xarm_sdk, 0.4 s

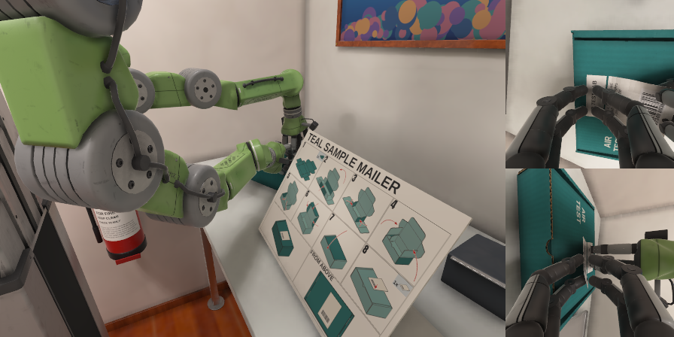R 556 244 112, 72 57 -39, 38 14 92, 5, tips 18 -15 146, 18 6 143, -18 5 143, -18 -12 146. L 637 288 91, 15 5 -99, -93 -33 -16, 5, tips 19 11 146, 18 -10 147, -18 -10 147, -18 11 146. Base. Camera 106 -524 490, 36 83 -42, 90 -42 -7
right.set_servo_cartesian([556.5, 244.3, 111.6, 112.9, -6.5, 125.8])
right.set_gripper_position(30)
right.move_thumb(18.4, -14.9, 145.7)
right.move_index(18.4, 5.6, 143.4)
right.move_middle(-18.4, 5.4, 143.5)
right.move_ring(-18.4, -11.8, 145.8)
left.set_servo_cartesian([636.9, 288.1, 91.0, -170.9, -0.3, -70.4])
left.set_gripper_position(35)
left.move_thumb(18.5, 10.8, 146.2)
left.move_index(18.4, -10.4, 146.7)
left.move_middle(-18.4, -10.2, 146.7)
left.move_ring(-18.4, 10.7, 146.3)
base.move(0.0, 0.0, 0.0)

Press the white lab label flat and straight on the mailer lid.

right.set_servo_cartesian([553.7, 243.1, 111.4, 113.0, -6.5, 125.8])
right.set_gripper_position(94)
right.move_thumb(18.4, -17.8, 146.0)
right.move_index(18.4, 12.6, 145.5)
right.move_middle(-18.4, 11.9, 145.7)
right.move_ring(-18.4, -15.7, 146.2)
left.set_servo_cartesian([631.2, 287.5, 71.8, -171.9, 0.0, -70.3])
left.set_gripper_position(111)
left.move_thumb(18.5, 21.7, 151.2)
left.move_index(18.4, -10.2, 146.7)
left.move_middle(-18.4, -10.4, 147.2)
left.move_ring(-18.4, 25.7, 152.3)
base.move(-0.1, -0.1, 0.0)
